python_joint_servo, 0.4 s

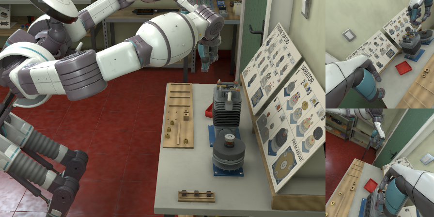R joints -23 133 75 91 131 -63 -34, 770 -144 290, 1 4 -100, 30 95 4, 3, tips 24 40 133, 27 73 135, 9 54 84. L joints 145 61 -83 112 87 -77 33, 719 238 287, 0 0 -100, -94 34 0, 11, tips 21 -36 153, 23 -80 155, 9 -54 93. Torso joints 276. Base. Camera 686 -1513 896, -5 87 -49, 100 5 -1
right.servo_j([-0.410, 2.320, 1.301, 1.590, 2.288, -1.104, -0.592])
right.gripper.move(0.003)
right.move_thumb(0.024, 0.040, 0.133)
right.move_index(0.027, 0.073, 0.135)
right.move_middle(0.009, 0.054, 0.084)
left.servo_j([2.534, 1.071, -1.453, 1.959, 1.521, -1.341, 0.584])
left.gripper.move(0.011)
left.move_thumb(0.021, -0.036, 0.153)
left.move_index(0.023, -0.080, 0.155)
left.move_middle(0.009, -0.054, 0.093)
torso.move(0.276)
base.move(0.000, 0.000, 0.000)

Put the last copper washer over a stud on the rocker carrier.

right.servo_j([-0.447, 2.341, 1.282, 1.491, 2.280, -1.104, -0.635])
right.gripper.move(0.000)
right.move_thumb(0.024, 0.042, 0.132)
right.move_index(0.027, 0.071, 0.134)
